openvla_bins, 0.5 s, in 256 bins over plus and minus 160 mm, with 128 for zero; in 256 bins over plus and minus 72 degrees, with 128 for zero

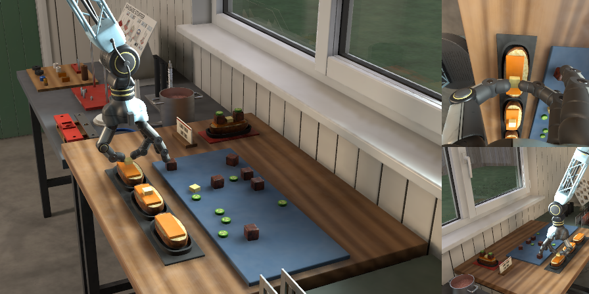R -247 31 1686, 2 91 42, 91 -19 37, 13, tips 0 -21 158, 30 97 176, 0 15 160, -30 95 176. Base. Camera 800, 0 -91 -42

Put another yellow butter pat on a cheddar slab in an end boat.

129 139 134 128 129 128 18 128 125 129 128 128 128 128 132 130 128 128 128 128 128 128
